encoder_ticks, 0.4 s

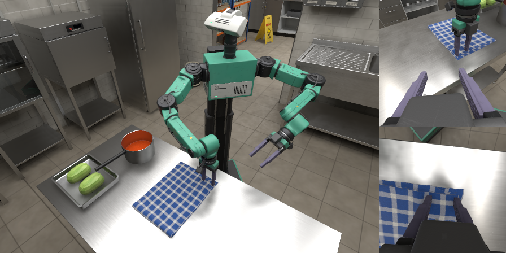R joints 70 43 -79 69 -103 82 70, 505 -199 17, 0 0 -100, 70 71 0, 41. L joints 76 53 -86 108 108 -32 -34, 525 9 141, 25 -81 -53, -95 -30 0, 60. Torso joints 837. Camera 1131 -335 831, -79 8 -61, 13 99 -4
2842,2534,1145,2831,880,2976,2849,41,2908,2646,1071,3272,3273,1681,1662,60,837

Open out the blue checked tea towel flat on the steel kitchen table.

2850,2534,1146,2841,881,2986,2857,37,2909,2647,1071,3273,3273,1681,1663,60,837
